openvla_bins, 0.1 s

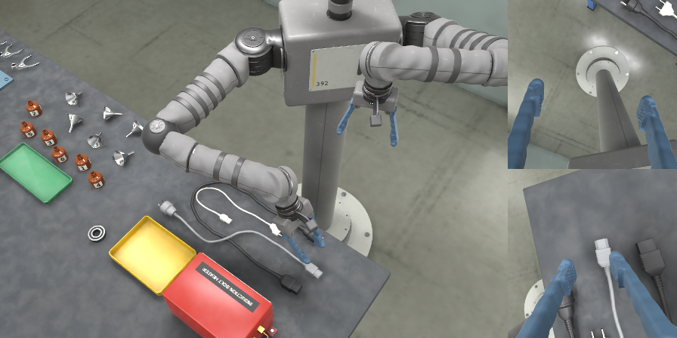R 157 222 1369, 39 74 55, -69 63 -36, 46. L 294 -91 1298, 5 58 81, -95 -23 22, 124. Camera 1332, -5 -58 -81

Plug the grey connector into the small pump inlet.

127 130 128 126 128 127 95 128 128 128 128 128 128 255
